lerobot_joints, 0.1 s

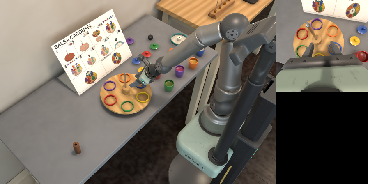R joints 33 5 51 142 27 -5 -29, 458 128 131, 60 20 -77, 31 -95 -1, 58. Torso joints 468. Base. Camera -180 816 1203, 42 -47 -78, -74 -67 0
{"j1.pos": 33.3, "j2.pos": 4.6, "j3.pos": 51.1, "j4.pos": 142.0, "j5.pos": 27.2, "j6.pos": -5.1, "j7.pos": -29.4, "grip.pos": 53, "t1.pos": 468.2, "forward.pos": 0.0, "left.pos": 0.0, "turn_left.pos": 0.0}

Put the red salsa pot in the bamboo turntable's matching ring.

{"j1.pos": 25.4, "j2.pos": 4.1, "j3.pos": 42.3, "j4.pos": 141.4, "j5.pos": 32.6, "j6.pos": -2.9, "j7.pos": -34.8, "grip.pos": 53, "t1.pos": 468.2, "forward.pos": 0.0, "left.pos": -0.1, "turn_left.pos": 0.0}
